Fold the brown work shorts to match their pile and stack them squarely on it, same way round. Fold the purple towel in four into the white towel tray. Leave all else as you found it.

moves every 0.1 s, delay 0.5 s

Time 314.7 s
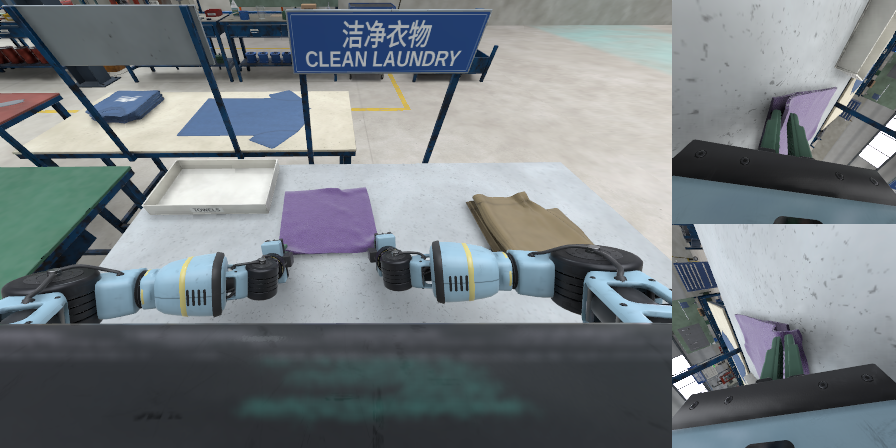C550 R536651356499563578511577438007e602584293 L457649351499562578489422562014e390589284 E500550

L499497502
R500499501 L500499501
hold
hold
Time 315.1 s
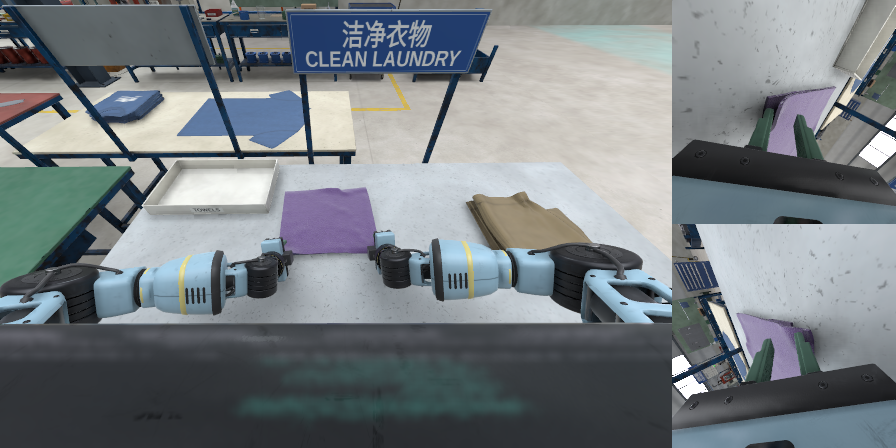C550 R536649357499563578511577438032e602584293 L457648352499562578489422562032e390588284 E500550

R501500493499500500500 L501500493499500500500
R501500486498500500500 L501500486498500500500
R502500480497500500500 L501500479497500500500
R502499478496499500503 L501499476496500500503
R504499479495500500500e508495498 L500499478494500500500e495496498
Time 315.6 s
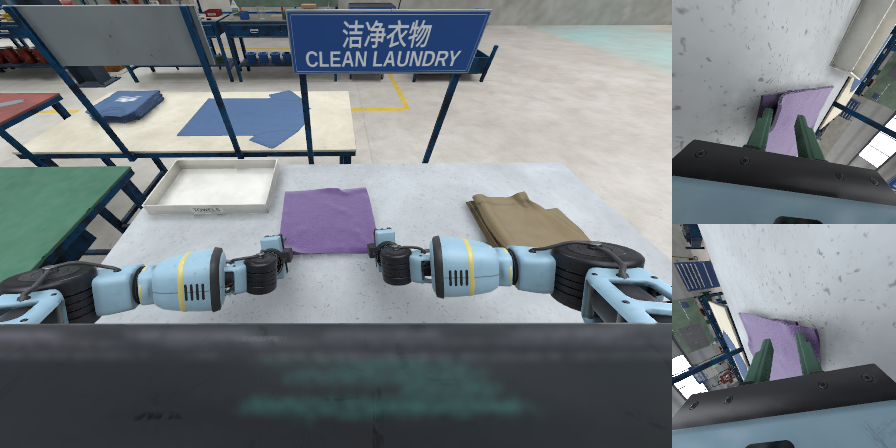C550 R536648358499563578511577438032e602583294 L457647353499562578489422562032e390587285 E500550

R504497482494500500508 L499497482493500500506
R504490485492500500500 L498492485492500500500
R505484487491501500507 L497486486491500500506
R506478489490501501500 L496480489490500500500
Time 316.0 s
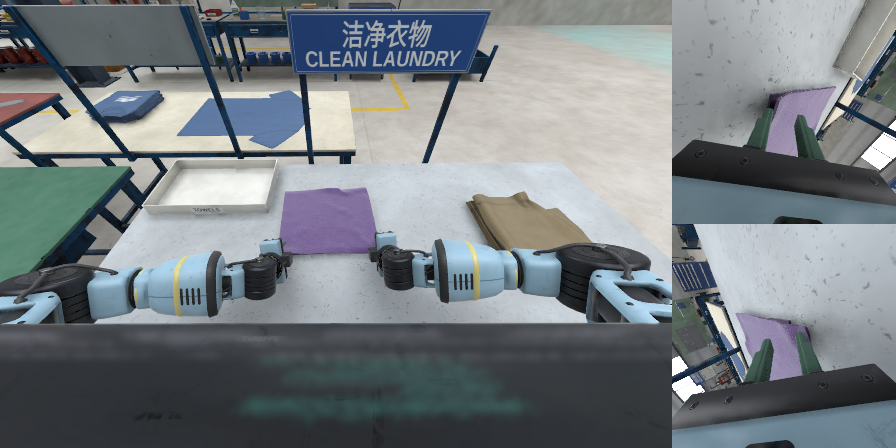C550 R536648353499565576511576435032e604583292 L457647348499564577488424564032e388588283 E500550

R507476491490501501505 L495478491490500500506
R506476494490502501500 L495477496491500500500
R506478496490503501505 L495479498491499500505
R505478497491503501500 L495479499491498500500
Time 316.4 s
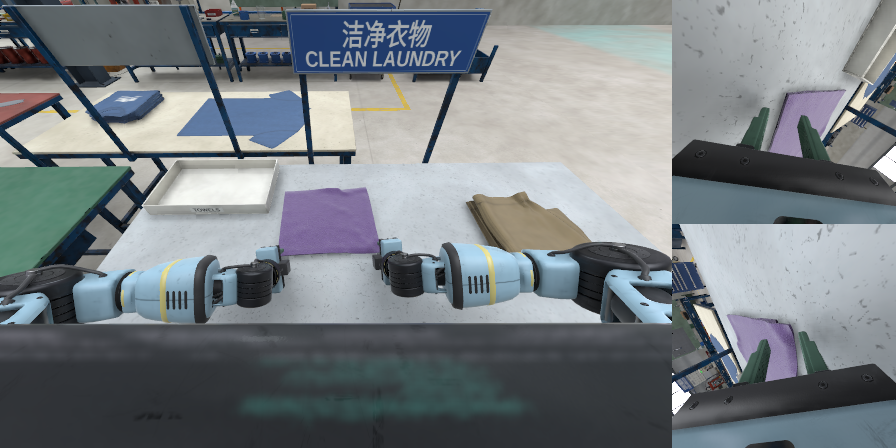C550 R538646344498572570511569429041e608580291 L457645339499572570488431571041e386585282 E500550

R506478498491504501505e505481503 L495478500491498499505
R507478499491504502500 L494478501491498499500
R506478499491504502505 L493478501491498499505
R507479499491504502500 L494478500491498499500
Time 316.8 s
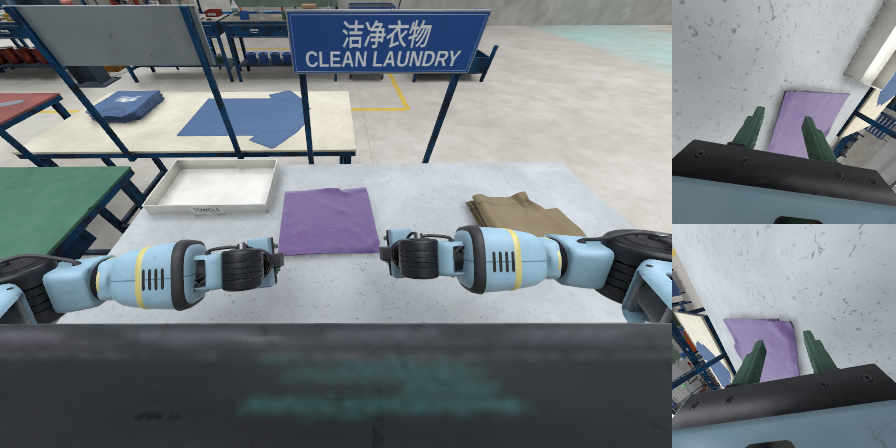C550 R540636341499581558507558419053e612573292 L455636336499581559488442580053e382579284 E500550

R507478500492504502500 L494477500492498499500
R505482500493504501500 L495481500494499500500e498485504
R503488499495502501500 L497487500495499500500
R501494499 L498494500
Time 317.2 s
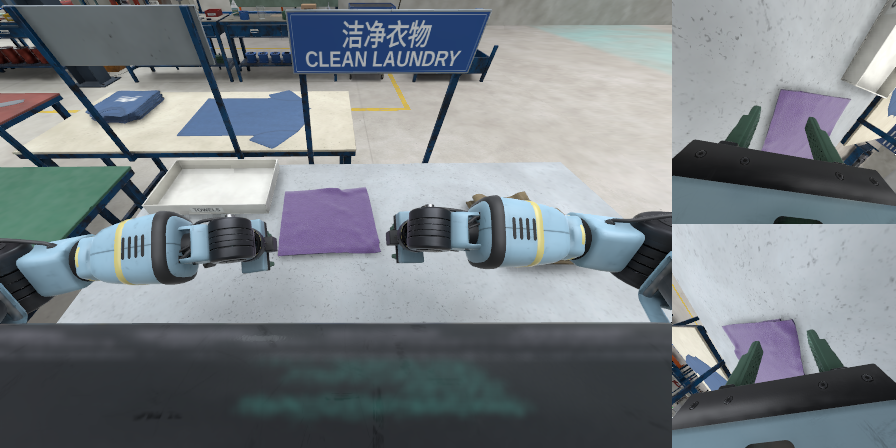C550 R542626340499588547501547412063e615565293 L453626336499588547485453587063e381572286 E500550

R501498500500501500503 L499498500499500500503
L500500500500500500500
R500500500500500500500
hold
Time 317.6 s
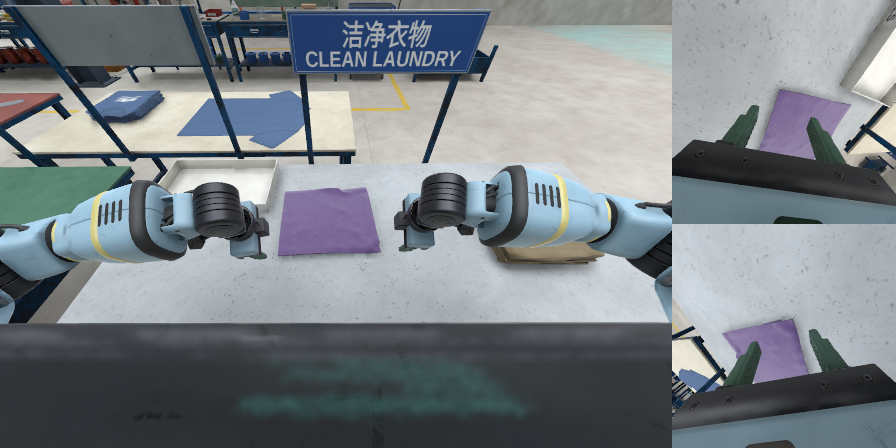C550 R545617339499593536494536407068e616560293 L451617335500593537482464591068e379566287 E500550

R500500500
hold
hold
R500499501 L500499500
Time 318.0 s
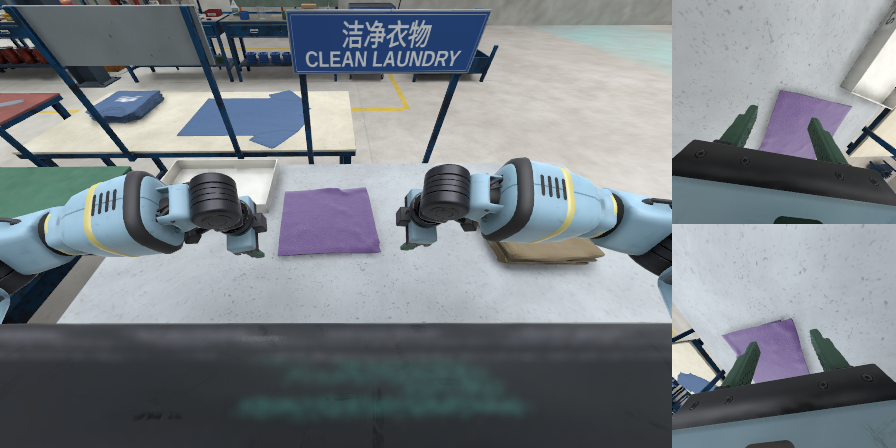C550 R545615339499594535492534406071e616559293 L450615335499594534481466592071e379565288 E500550

hold
R500499500e501502504 Le498504503
Re502505507 L499499500e497507505
R501500500e503509508 L499500500e497510507
Re503508508 Le497509508
R501498500e503511509 L500498500501500500500e498511509
R501498500501500500500e503513510 Le498513510
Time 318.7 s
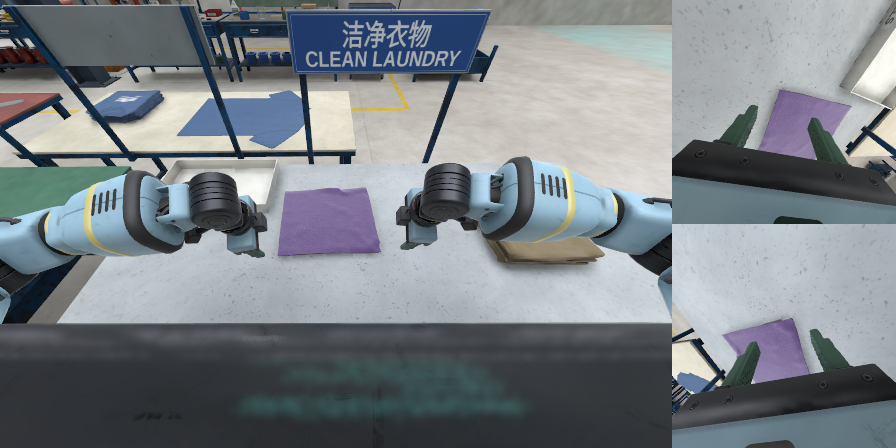C550 R545614339499594535493534406071e616559293 L450615335499594535481466592071e379564287 E500550

Re502514510 Le498515511
Re502515511 Le499516512
R501499500e501516511 Le500516513
R501500500e500517511 Le501517513
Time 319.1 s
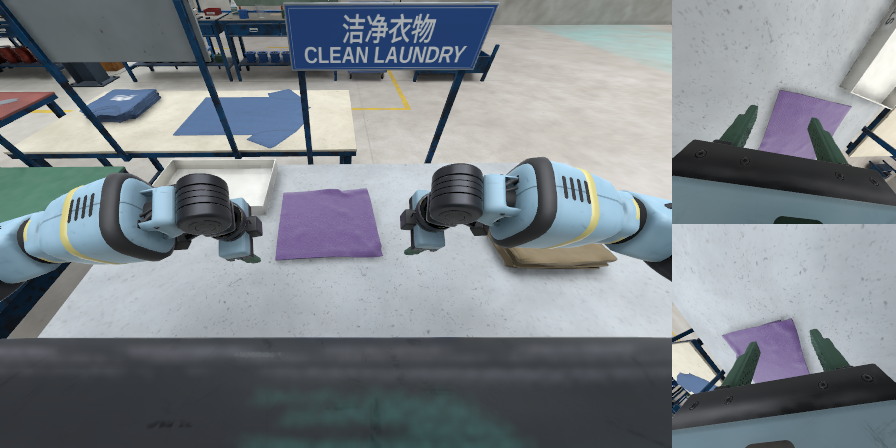C550 R545610332499594534493534406071e618557289 L450610328500594534481466592071e378563283 E500550

Re499516511 L500499501e501517512
R501499500500500499500e499516510 Le502516512
Re498516509 L499500500e502516511
R500501500e498515508 Le503515510
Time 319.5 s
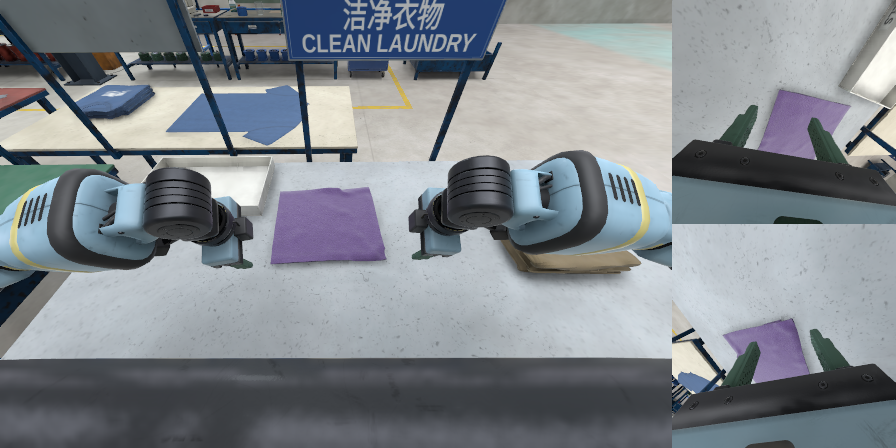C550 R545600324498594535493534406071e619554284 L450600319500594535481466592071e378560279 E500550

R500501500e498513507 Le503513510
Re498512507 Le504512510
Re498513507 L500501500e504513510
R500501500e498513507 Le505513509
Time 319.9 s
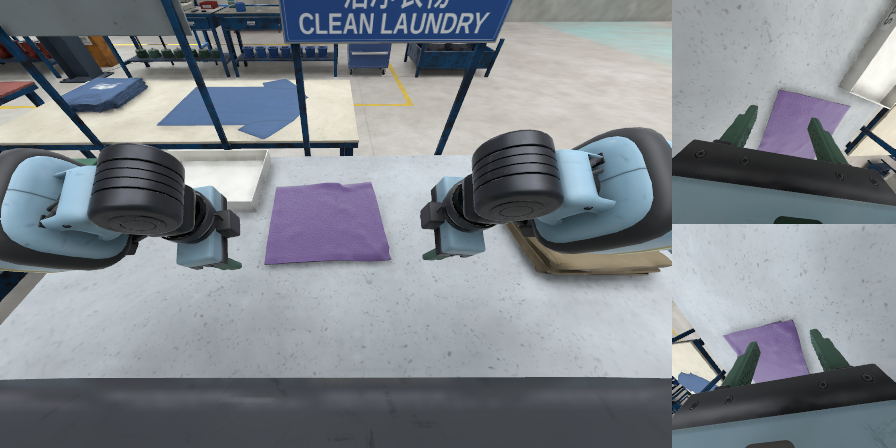C550 R545588317499594534493534406071e619549282 L450588313500594535481466592071e378556278 E500550

Re498511506 L500501501e504510508
Re498509505 Le504508507
R501501500e498508504 Le504507505
Re499507503 L500501500e503507504
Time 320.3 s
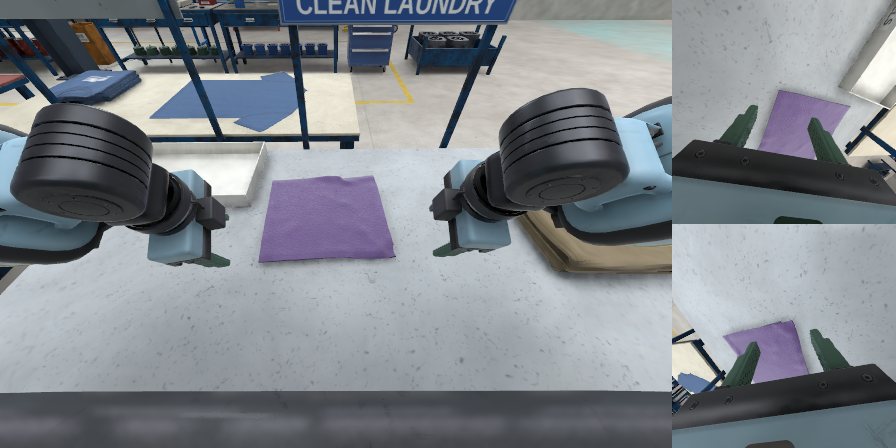C550 R545578313499594534493534406071e618545281 L450578308500594535481466592071e379552277 E500550

L500501500500500501500e502505504
Re499504502 Le502504503
R500501500e499503502 L500501500e501503502
hold
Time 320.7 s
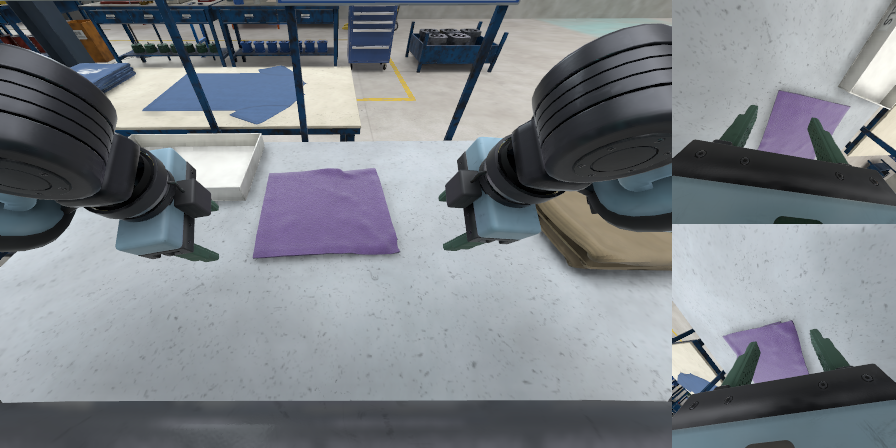C550 R545569310499594534493534406071e617541281 L450569306500594535481466592071e380547278 E500550

hold
hold
L500501500
hold
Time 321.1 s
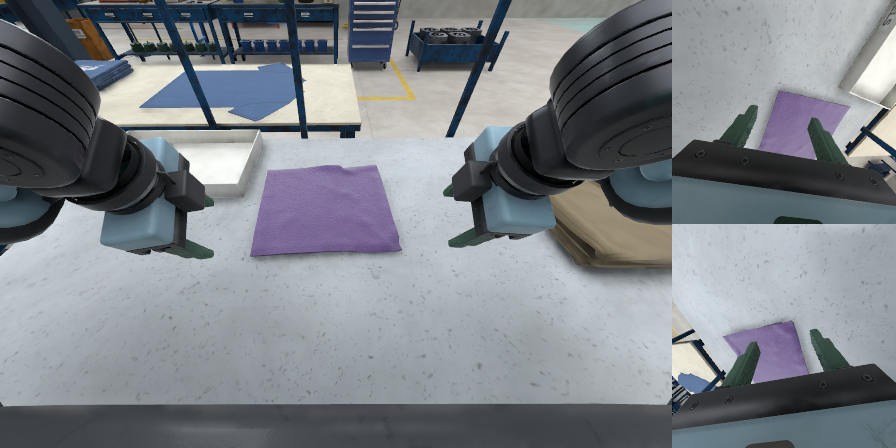C550 R545566309499594534493534406071e617540281 L450566305499594535481466592071e381546279 E500550

hold
B504502500
B515506500
B530510500
B542514501
B549517501
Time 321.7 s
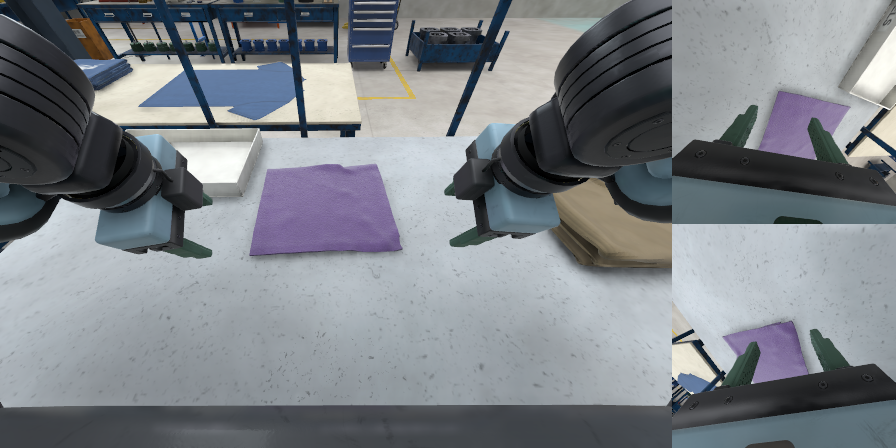C550 R545565308499594534493534406071e617539281 L450565305499594535481466592071e381546279 E500550

B549517501
B543515500
B531511500
B515505500
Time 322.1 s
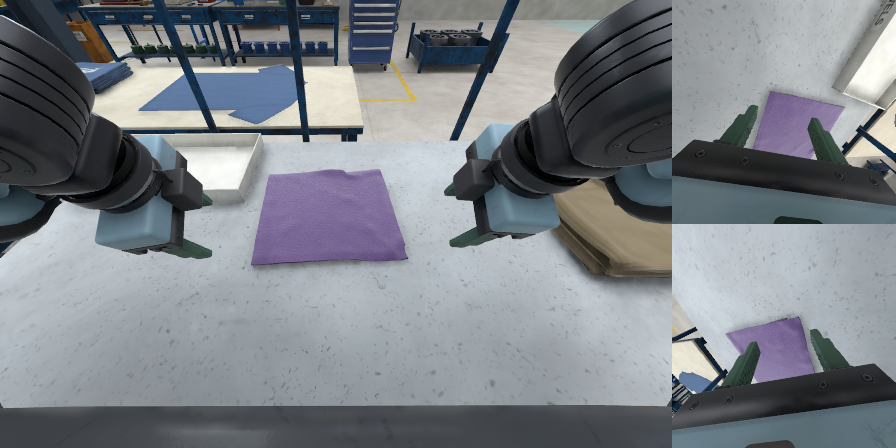C550 R545565309499594535493535406071e618539279 L450565305499594535481465592071e382546277 E500550

hold
hold
hold
hold
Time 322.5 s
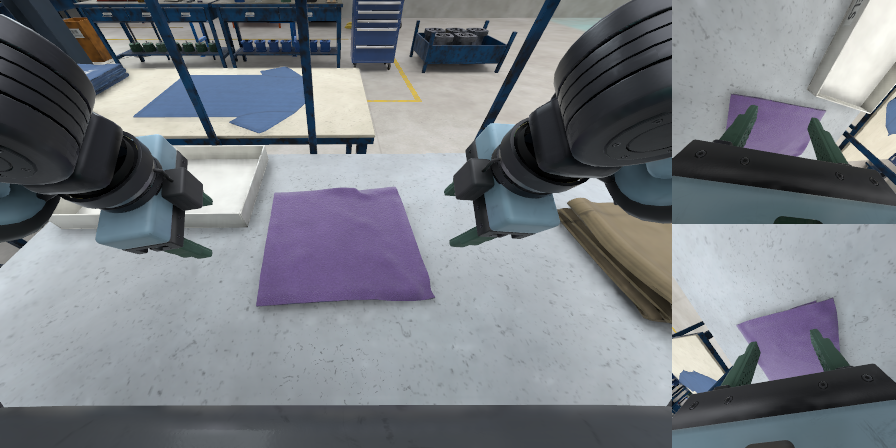C550 R545565308499594534493534406071e618539278 L450565304499594535481466592071e382546276 E500550

hold
hold
hold
R498500505499503501500 L504501499499497499500
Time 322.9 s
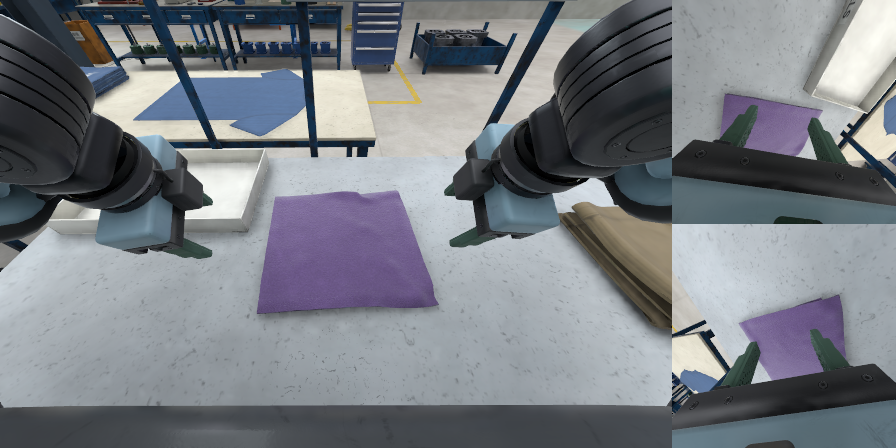C550 R545565309499594534493534406071e617539282 L450565305499594535481465592071e381546280 E500550

R496501510499506502500e496494503 L509502498498493498500e507493506
R493502515499509503500e494489504 L514504497497489497500e511489509
R491502518498512503503e491488506 L517504496497486497503e513486511
R490502519498513504500e488493508 L518505496496485496500e513485510
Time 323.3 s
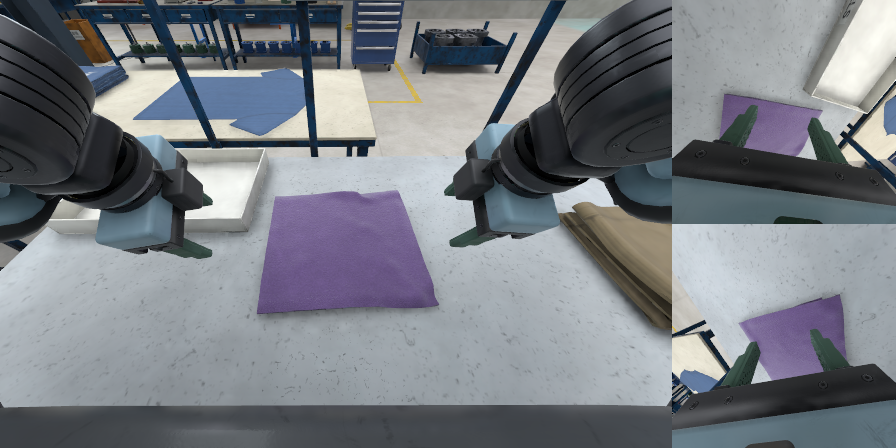C550 R545565309499594534493534406071e617539281 L450565305499594535481466592071e381546279 E500550

R490503519498513504500 L518506496496485496500e513485509
R489504518498513504500 L519506496496486496500e514486509
R488505518498513504503 L519506496496486496503e514485508
R487505517498513504500 L518507496496485496500e513486507
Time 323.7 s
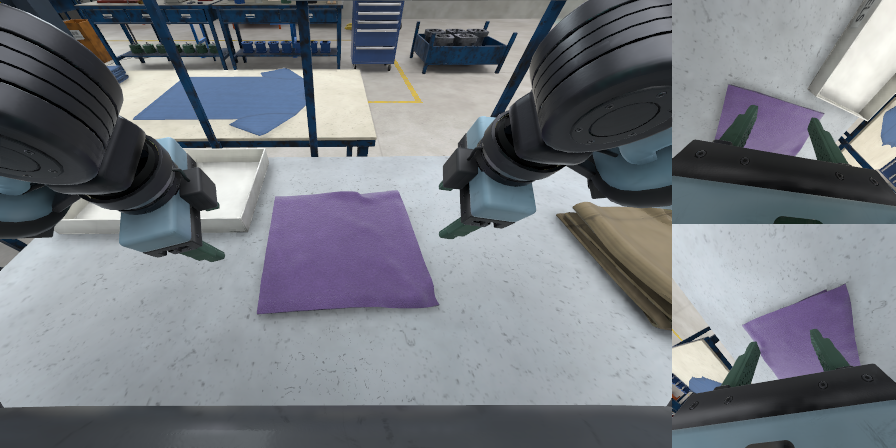C550 R543565313499594533481532407071e615537282 L455566303498595532469469590073e384543281 E500550

R487505517498512504500 L518507496496485496500e514487507
R487506516498512504500 L519507496496486496500e513485507
R487506516498513504503 L519507496496486496503e514485505
R486506515499513505500 L519507497496485496500
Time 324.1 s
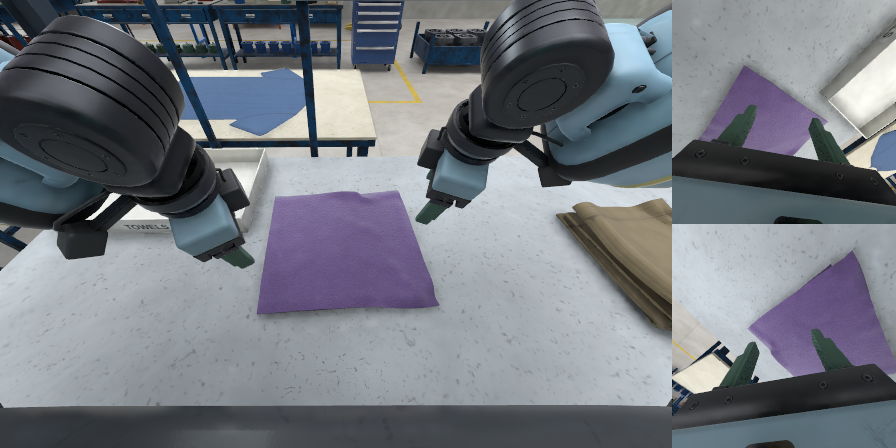C550 R539567322501596530462527412077e610535286 L463569302497597526448477582077e390537286 E500550

R486508514498513504500 L519509497496485496500
R485507514498513504500 L520508497496486497500
R484508514498514504500 L520508497496486498500
R484509513499515504500 L519509497496486498500
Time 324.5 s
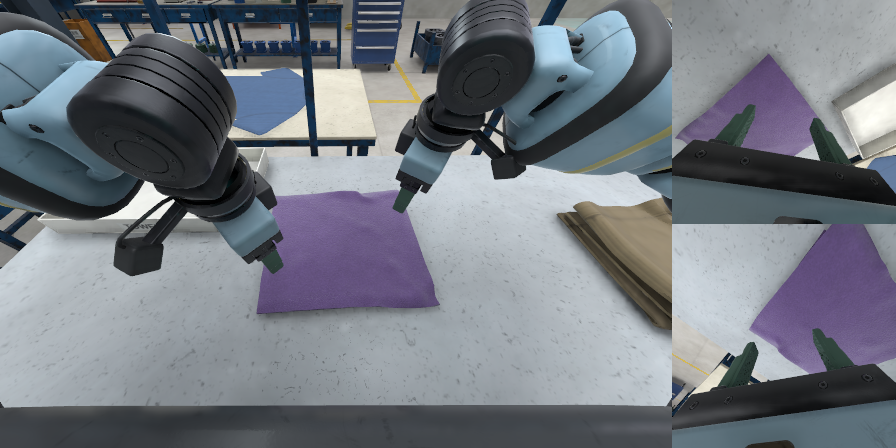C550 R533569329501596526444522420080e603537290 L471571300498598519430485570080e396531289 E500550

R483509513499515503500 L519509497496486499500
R482510512499515503500 L519510497497486499500
R482512512499515504500 L520511497497486499500
R481513511499515504500 L520511497496486499500
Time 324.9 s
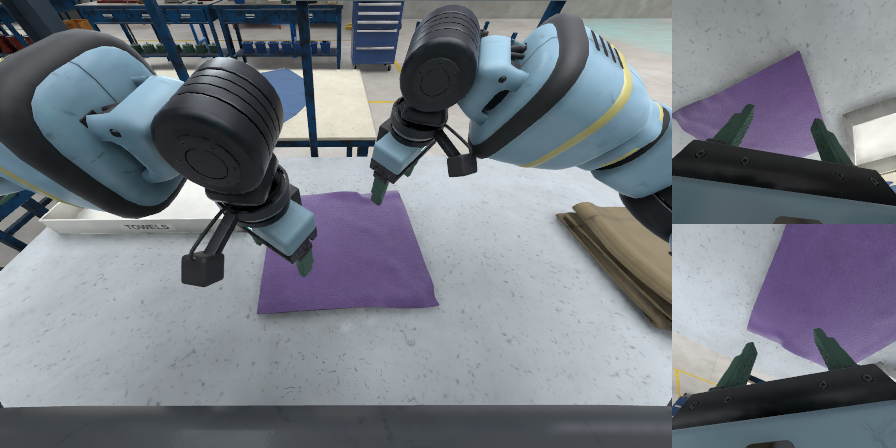C550 R527573335500597523428516433080e596539294 L480575299499599513416492553080e403530292 E500550

R480513511498515503500 L520511497496486499500
R479514511498515503500 L519511497496486499500e517503504
R479515510499515504500 L520512498496486499500
R479515509499515504500 L520512498496486499500
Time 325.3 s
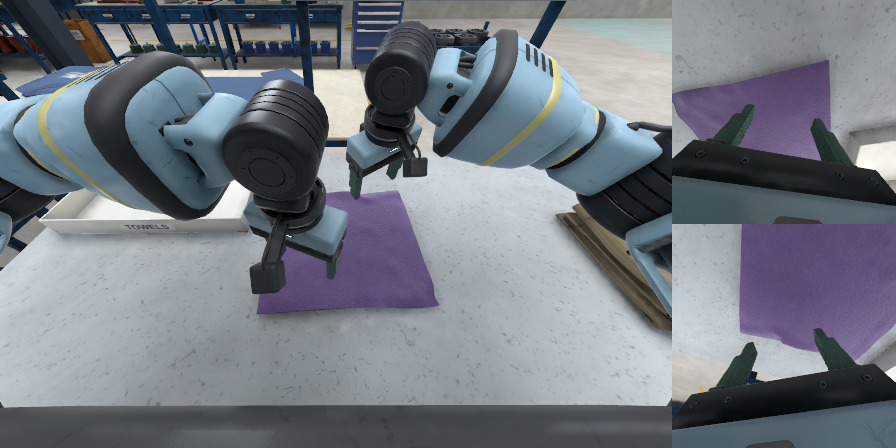C550 R520577341501598522414511451080e587541297 L488580298498600507406496534080e412532296 E500550

R479516509499515503500 L519513498496487499500
R482513507499512503500 L515510498497489500500
R487508504499508502500 L511506498498493500500
R494503502 L506503499500496499500
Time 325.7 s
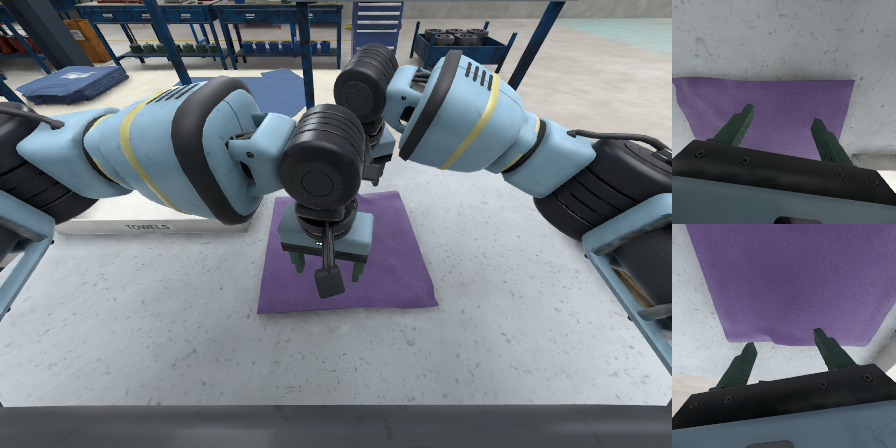C550 R511584346501598519404506472080e577544299 L497585297499600501401499513080e420535298 E500550

L502501500500499499500
hold
hold
R501503501500500500497 L500503501500500500497
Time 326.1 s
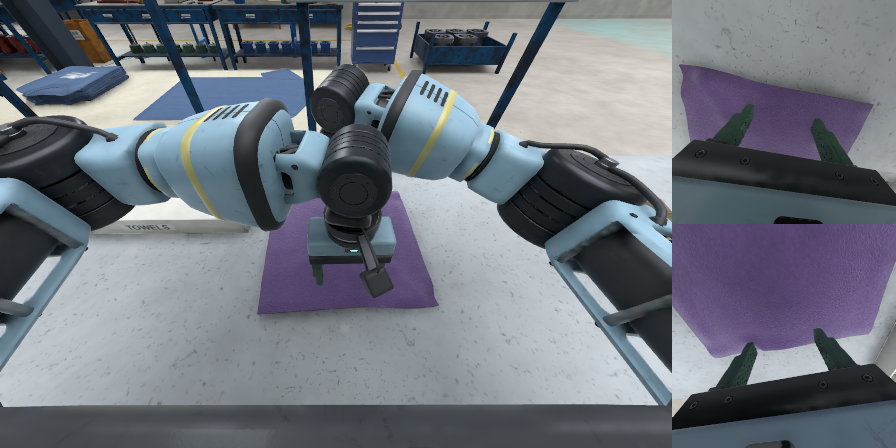C550 R503590350500599517400501492080e567548300 L504590296499600495400499495080e428538300 E500550

R501507503500501500494 L500507502500500500494
R502511505 L499511502
R502512505500501501496e503503500 L499513502500500500496
R501513504 L499513502
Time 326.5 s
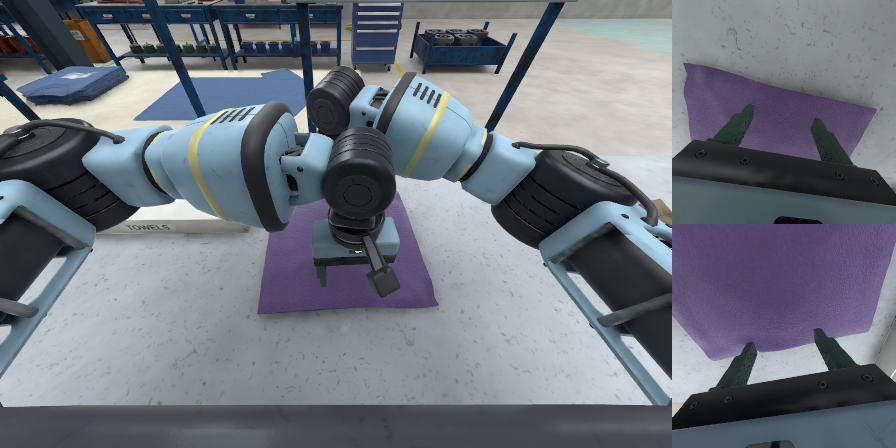C550 R502590350500599517400501493080e565548300 L505590296500600495400500493080e429539300 E500550

R501513502 L500513502
R500514501 L500512501
R500514501 L500513500
R500514500 L500512500e500503500
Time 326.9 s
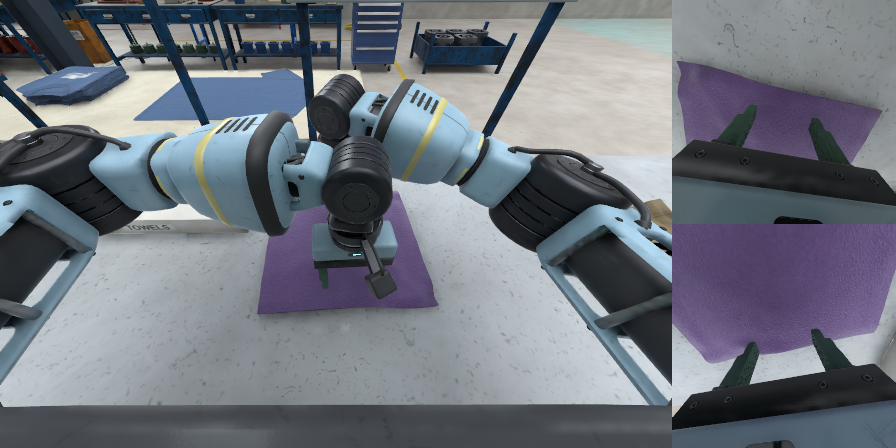C550 R503594352500599517400501494070e565549300 L505594297500600495400500493070e428541300 E500550

R500514500 L500512500
R500511500 L500509500
R500507500 L500507500
R500504500
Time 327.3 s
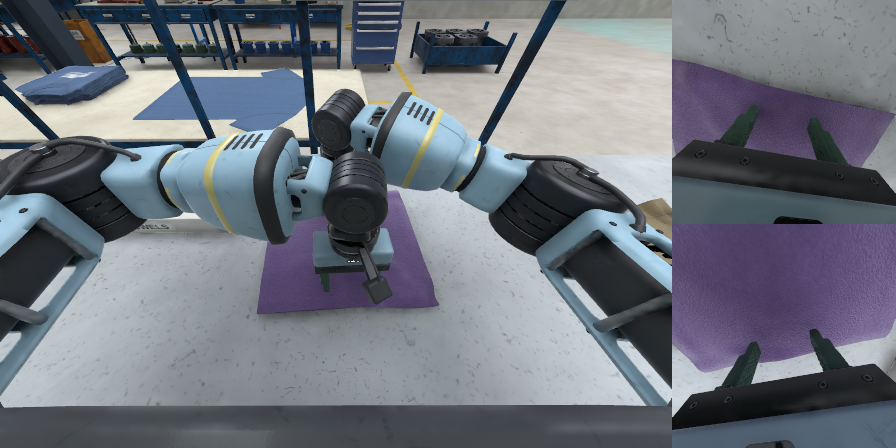C550 R503599352500599517400500495070e566551300 L505599297500600495400500493070e428544300 E500550

hold
hold
R500503500500501500494 L500504499500500500494
hold
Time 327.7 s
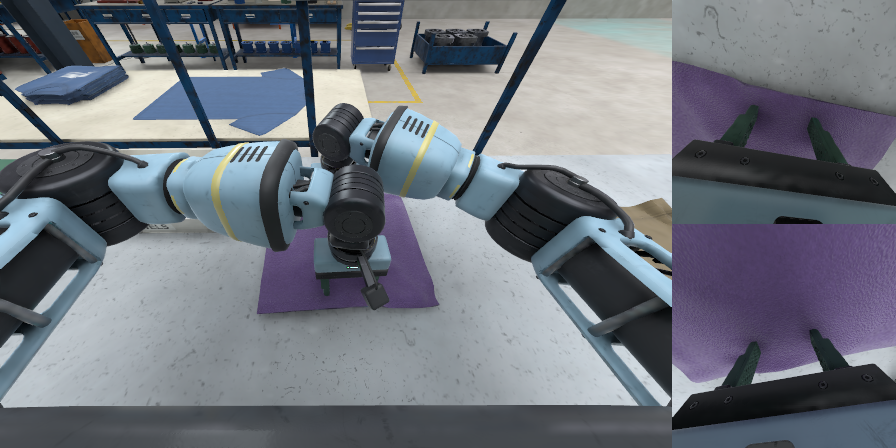C550 R503604352500599517400501495070e566554300 L505603297500600495400500493070e428545300 E500550

hold
hold
R500503500500500500494 L500504500499500501494
hold
L500504500500500500500
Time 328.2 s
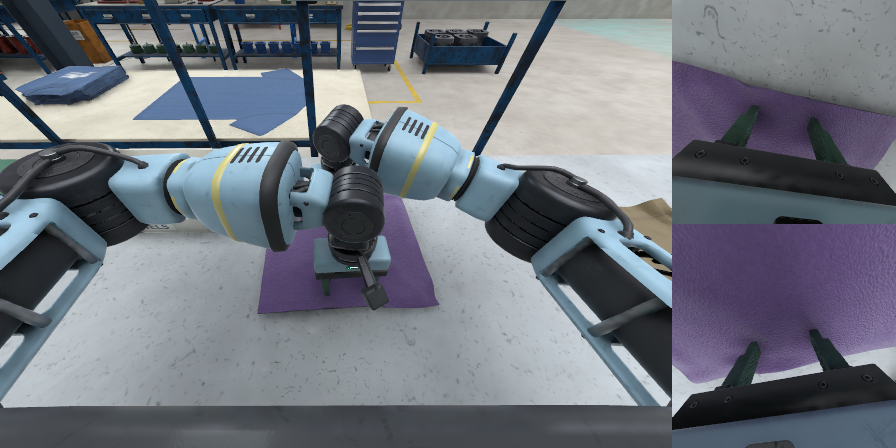C550 R503604352500598517400501495068e566554300 L505603297501600495400500493064e428545300 E500550

hold
R500503500499500500494 L499504500500500500494
hold
hold
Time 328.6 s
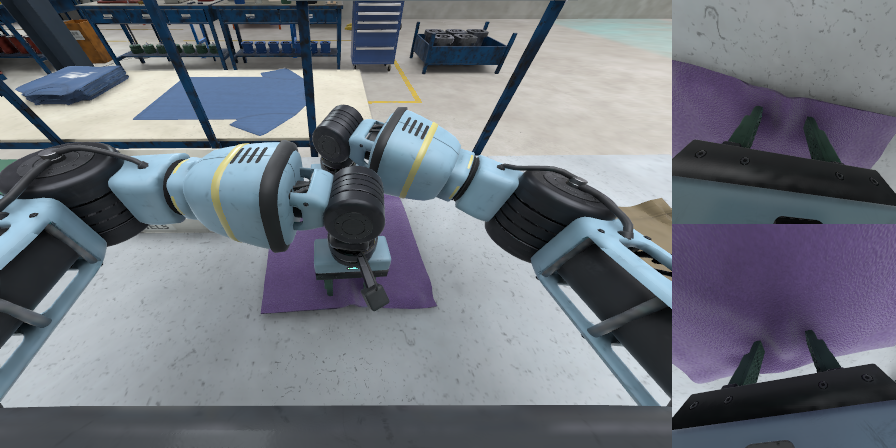C550 R503604352500598518400501495058e566554300 L505603297500600495400500493058e428545300 E500550

hold
R500503500500500500494 L499504500499500501494
hold
hold
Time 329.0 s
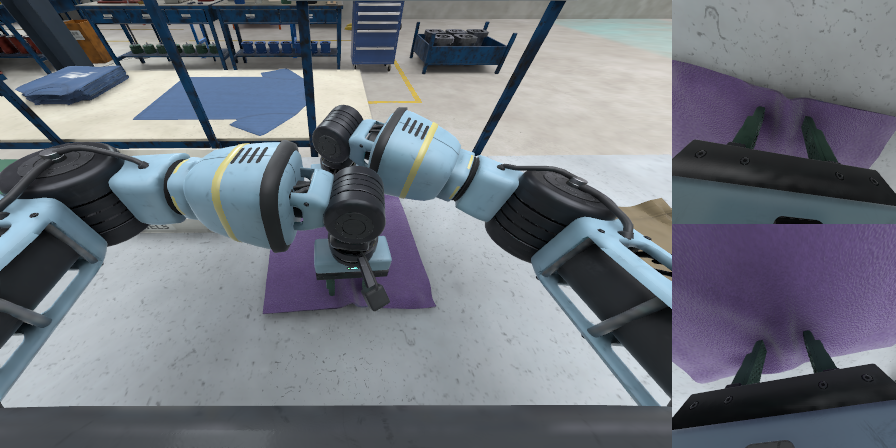C550 R503604352500598517400501495052e566554300 L505603297501600496400500493053e428545300 E500550

hold
R500503501500500500494 L500504500500500500494
hold
hold
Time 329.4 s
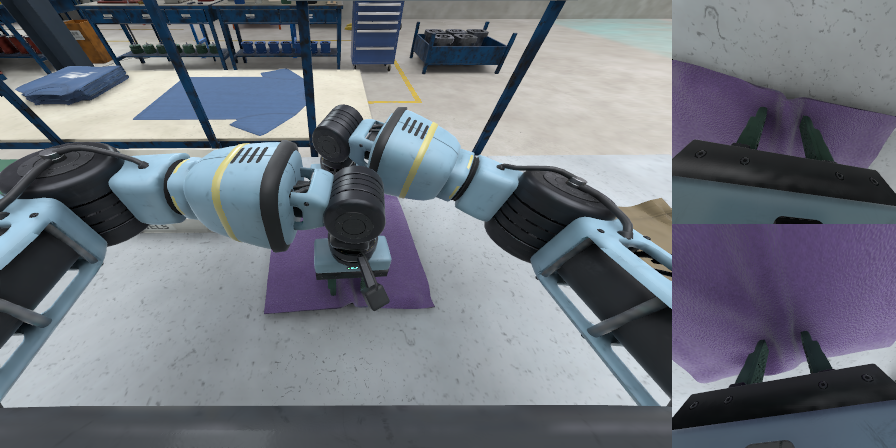C550 R503604352500598517400501495047e566554300 L505603297500600495400500493047e428545300 E500550

hold
R500503500500500500494 L499504500499500500494
hold
hold
hold
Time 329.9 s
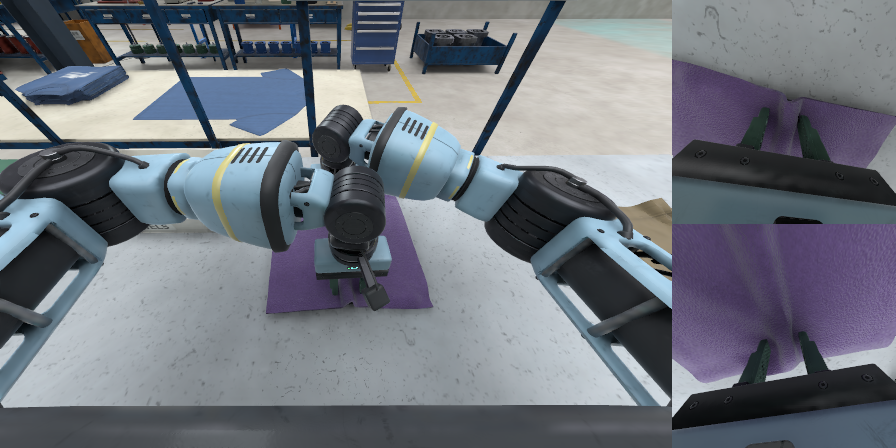C550 R503604352500598518400501495041e566554300 L505603297500600496400500493041e428545300 E500550

R501503501499500500494 L499504500500500501494
hold
hold
hold
R500503500500500500494 L499504500499500500493
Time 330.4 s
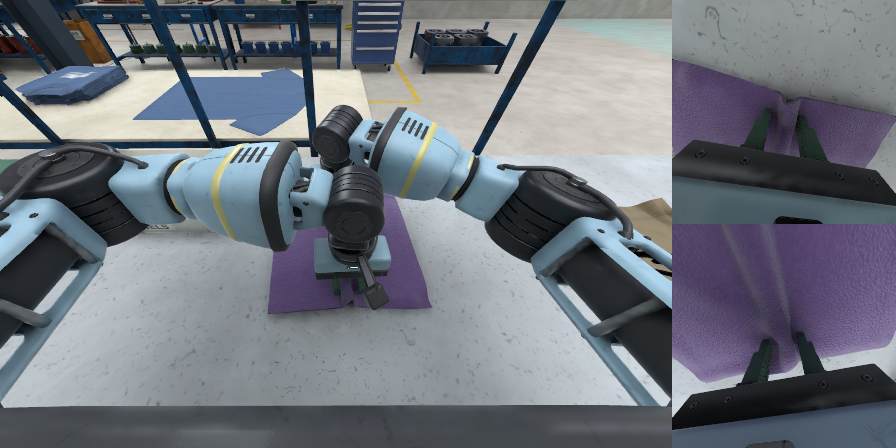C550 R503604352500598518400501495035e566554300 L505603297501600495400500493035e428546300 E500550

hold
L500505499
hold
R500503501500500500493 L499505499500500501494
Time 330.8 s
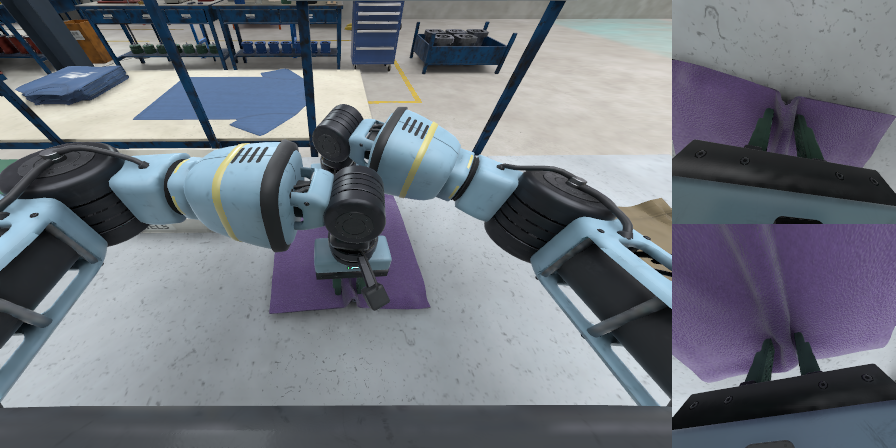C550 R503604352500599517400500495030e566554300 L505603297500600495400500493030e428545300 E500550

hold
hold
hold
R500504500500500500494 L499505500499500500493
hold
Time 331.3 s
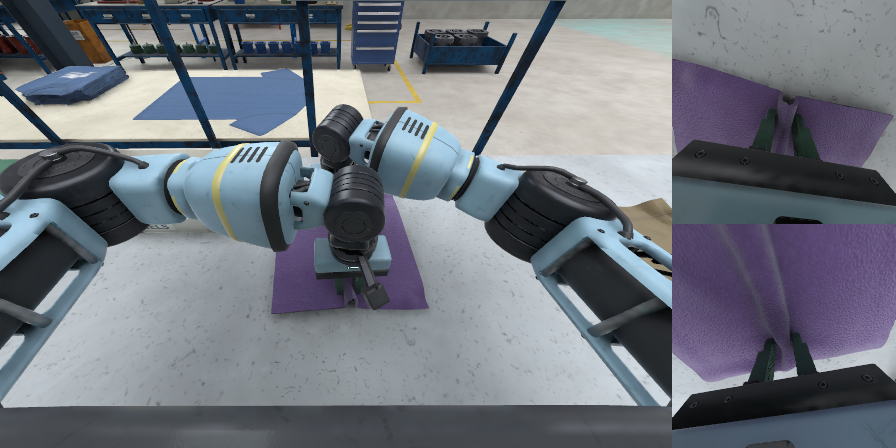C550 R503604352500598517400500495024e566554300 L505603297501600495400500493024e428546300 E500550

hold
hold
R500504501499500500493 L500505499500500500495
hold
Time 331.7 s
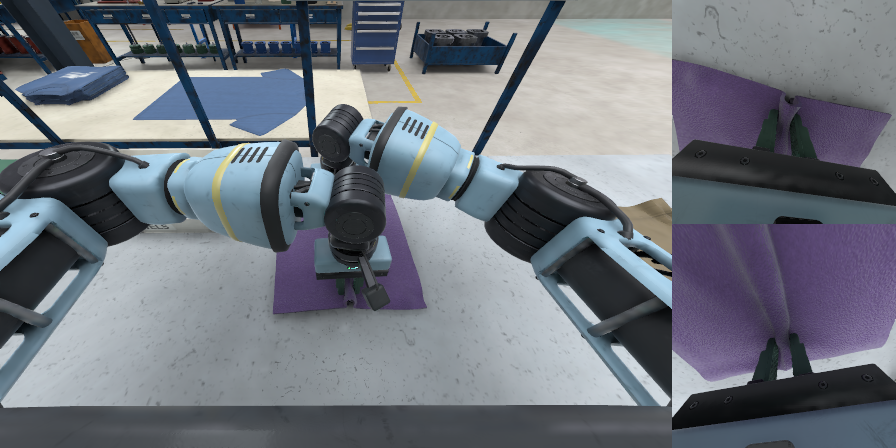C550 R503604352500598517400500495015e566554300 L505603297500600496400500493014e428545300 E500550

R500504501500500500500
hold
R501504501500500500494 L499505499499500500495
hold
R500504501500500500495 L500505499499501501495
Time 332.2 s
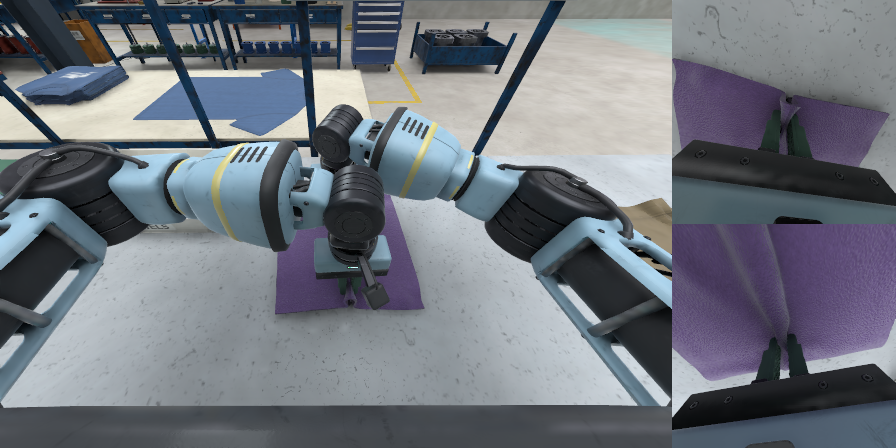C550 R503604352500598517400501495012e566554300 L505602298501600496400500493011e428545300 E500550

R500504501500501500495 L500505499499501501495
R500504501500501500495 L500505499499500500495
hold
hold
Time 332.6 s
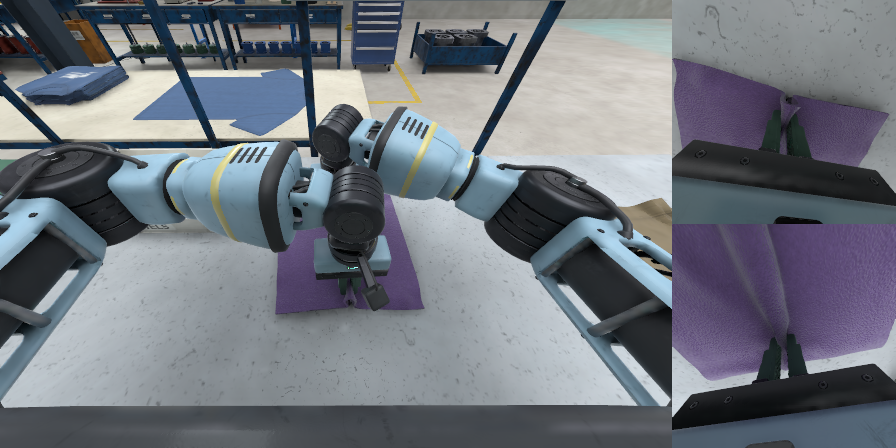C550 R503604352500599517400501495010e566554300 L505602298501600496400500493010e428545300 E500550

R500499501 L499500499
R500493500 L499494499
R501487500 L500487500
R501481500 L501481500
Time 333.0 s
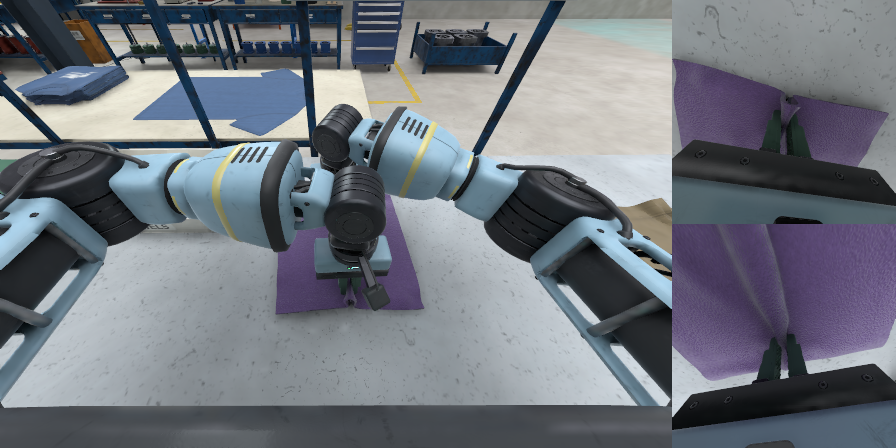C550 R503604352500599517400501495010e565554300 L505602298500600496400500493009e428545300 E500550

R500478500 L500478500
R500478500e500485501 L500479500
R500479500 L500479500
R501479500 L500479500
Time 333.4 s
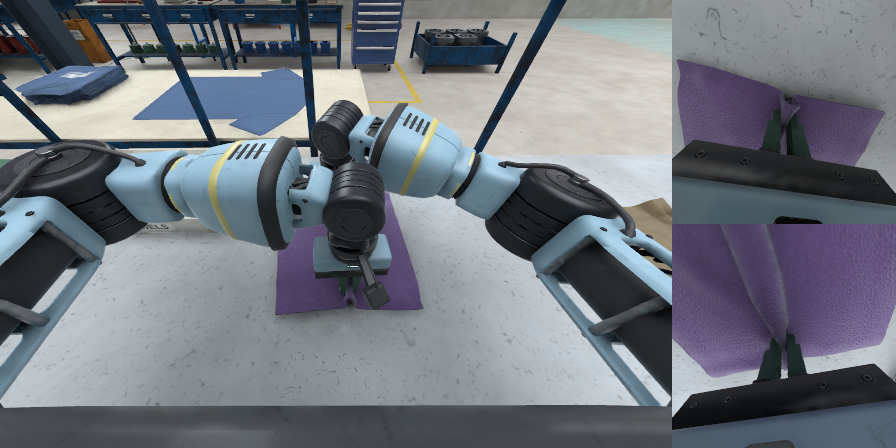C550 R503602352500599517400501495009e566553300 L505601297500600495400500493009e428545300 E500550

R500479500 L500479500
R500478500 L500478500500501500500
R500478500500501500500 L499478500501502500500e500485499
R501477500501502500500 L498477500501503500500e499482498
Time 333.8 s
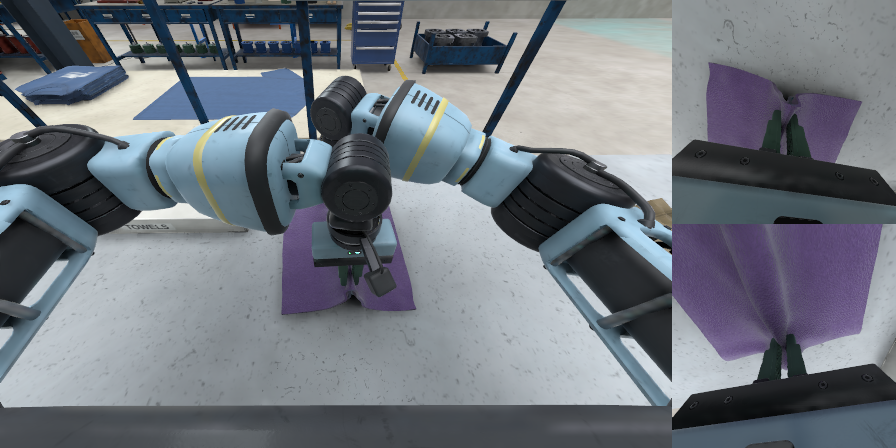C550 R503593352500598517400500495009e566549300 L505592297500600495400500493009e428541300 E500550

R502476500501503500500 L498476500501503500500e499484498
R502475500501503500500 L498475500502503500500
R502479499500503500500 L496478500502503500500
R502477500500503501500 L495478501502503500500
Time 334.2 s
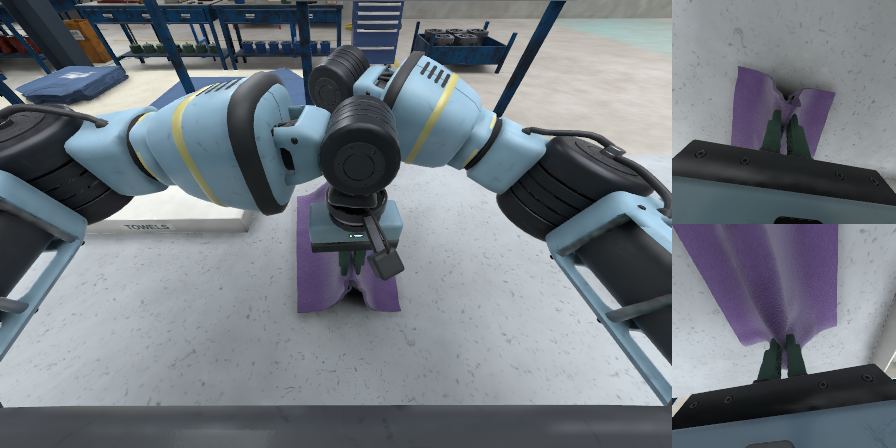C550 R503583352500599517400500496009e565544300 L505582297501600495400500494009e428536300 E500550

R502481500500503501500 L495481500501503500500
R502483500501503500500 L495483500501504500500
R502486500501505500500 L495486500502506500500
R502489501501507501500 L493489501503508501500
